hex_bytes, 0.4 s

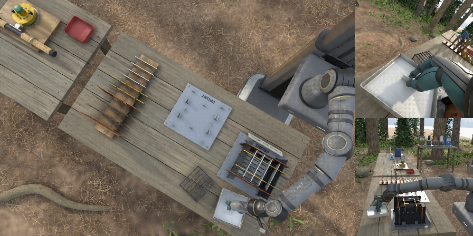R 236 1054 -244, -10 95 -29, -95 -1 31, 0, tips 13 35 104, 18 44 105, 1 44 104. Base. Camera 1919, 0 99 14, 100 0 0

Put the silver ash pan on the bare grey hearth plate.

8898A93BD7E47FE720FFF800800800800800800800800800800800800
